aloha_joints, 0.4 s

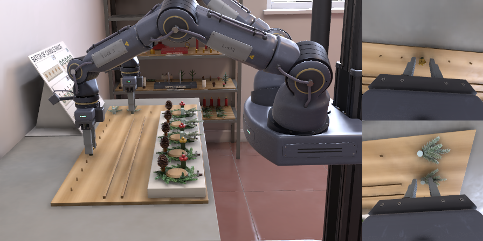R joints 3 50 -18 76 -7 50 -10, 559 -327 36, 0 0 -100, 0 -100 0, 30. L joints -7 68 5 54 -28 64 23, 633 100 33, 0 1 -100, -1 -100 -1, 36. Torso joints 451. Base. Camera 373 1280 459, 0 -96 -29, -100 0 -2
[-0.124, 1.192, 0.094, 0.938, -0.489, 1.124, 0.394, 0.33, 0.046, 0.878, -0.319, 1.330, -0.122, 0.876, -0.167, 0.27, 0.451, 0.000, 0.000, 0.000]

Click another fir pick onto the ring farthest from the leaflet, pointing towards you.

[-0.122, 1.196, 0.093, 0.939, -0.489, 1.118, 0.394, 0.09, 0.049, 0.883, -0.318, 1.328, -0.122, 0.871, -0.167, 0.07, 0.451, 0.000, 0.000, 0.000]
